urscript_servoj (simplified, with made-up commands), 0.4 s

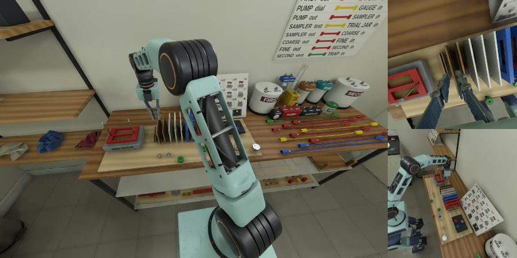R joints -23 39 5 71 -3 71 29, 564 258 171, 0 0 -100, -2 -100 0, 17. Torso joints 351. Base. Camera -1 124 638, 68 -9 -73, -14 -99 0
servoj([-0.3998, 0.6776, 0.0837, 1.2354, -0.0549, 1.2326, 0.5080])
rq_move(223)
set_torso([0.351])
set_base([0.000, 0.000, 0.0000])

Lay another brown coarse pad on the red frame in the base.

servoj([-0.4020, 0.6919, 0.0813, 1.2609, -0.0585, 1.1925, 0.5104])
